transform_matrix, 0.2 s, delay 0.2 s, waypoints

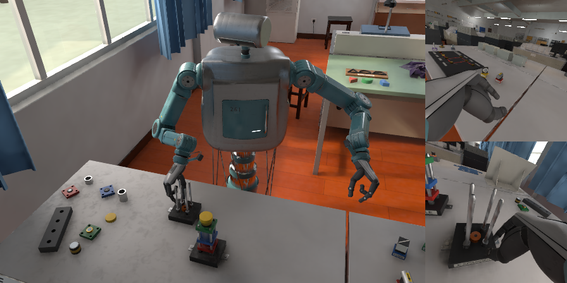R 431 -271 846, 29 23 -93, 62 -78 0, 11, tips 15 28 125, 15 65 125, 6 44 74. L 515 380 934, 56 -56 -62, -71 -70 0, 11, tips 15 -28 124, 15 -66 125, 6 -44 74. Base. Camera 1424 -62 1770, -83 -5 -55, -4 100 -4
right matrix: 0.727 0.622 0.292 0.431 0.576 -0.783 0.234 -0.271 0.374 -0.002 -0.927 0.846; gripper: 0.011; thumb: 0.015 0.028 0.125; index: 0.015 0.065 0.125; middle: 0.006 0.044 0.074
left matrix: 0.433 -0.709 0.556 0.515 -0.436 -0.705 -0.559 0.380 0.788 0.000 -0.615 0.934; gripper: 0.011; thumb: 0.015 -0.028 0.124; index: 0.015 -0.066 0.125; middle: 0.006 -0.044 0.074
base: 0.000 0.000 0.000

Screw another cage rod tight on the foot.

right matrix: 0.727 0.618 0.301 0.444 0.571 -0.787 0.234 -0.262 0.381 0.002 -0.925 0.842; thumb: 0.015 0.027 0.124; middle: 0.006 0.043 0.074
left matrix: 0.433 -0.712 0.553 0.515 -0.438 -0.702 -0.562 0.380 0.788 0.002 -0.616 0.934; middle: 0.006 -0.044 0.073
